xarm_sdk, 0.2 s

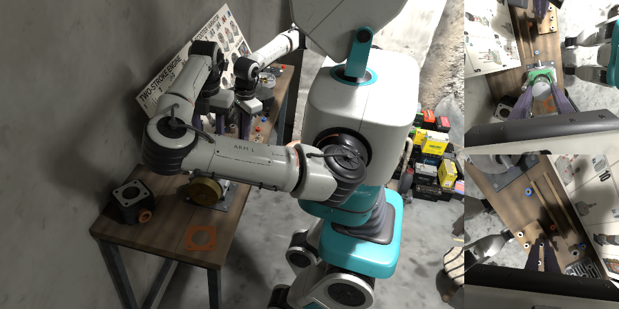R 384 -163 52, 1 0 -100, 83 -56 1, 10. L 394 77 198, 0 0 -100, -100 -9 0, 49. Base. Camera 34 773 824, 29 -70 -65, -92 -39 0
right.set_servo_cartesian([383.8, -162.8, 52.1, 179.6, -0.3, 55.6])
right.set_gripper_position(69)
left.set_servo_cartesian([394.4, 76.6, 197.8, -179.8, 0.2, -84.7])
left.set_gripper_position(322)
base.move(0.0, 0.0, 0.0)

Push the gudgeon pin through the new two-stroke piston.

right.set_servo_cartesian([384.5, -161.1, 66.4, 180.3, -1.3, 56.4])
right.set_gripper_position(0)
left.set_servo_cartesian([394.3, 76.6, 198.1, -179.7, 0.2, -84.7])
left.set_gripper_position(257)
base.move(-0.1, 0.0, 0.0)
